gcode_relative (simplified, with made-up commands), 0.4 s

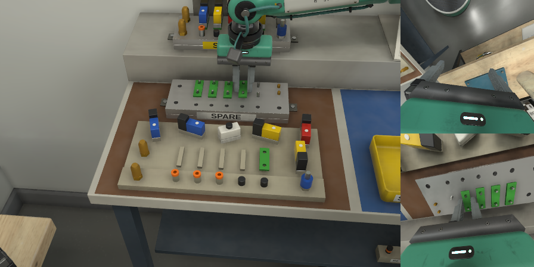R 661 -338 31, 0 0 -100, 82 57 0, 18. L 497 315 220, 0 0 -100, 0 100 0, 110. Base. Camera 226 255 636, 49 -50 -72, -75 -66 -5

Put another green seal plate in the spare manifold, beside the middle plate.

T1 G91 G1 X0.0 Y-0.2 Z-3.4 A0.0 B0.0 C0.0 S0.0
